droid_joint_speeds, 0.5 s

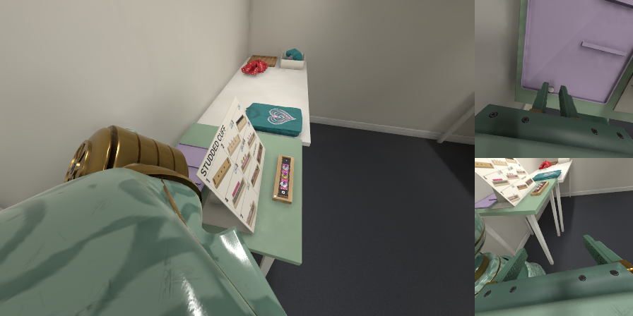R joints -39 42 11 128 -93 52 -94, 276 -215 70, 42 81 -42, 89 -45 3, 110. L joints -40 9 74 126 101 -136 -131, 29 540 62, 1 3 -100, 70 -72 -1, 22. Torso joints 330. Base. Head 60 45. Camera 109 71 569, 36 62 -70, 87 -50 0

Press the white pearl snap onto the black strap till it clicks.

[0.00, 0.00, 0.00, 0.00, 0.00, 0.00, 0.00, 0.00, 0.11, -0.18, 0.00, -0.03, -0.23, 0.06, -0.23, 0.80, 0.000, 0.000, 0.000, 0.000, 0.00, 0.00]
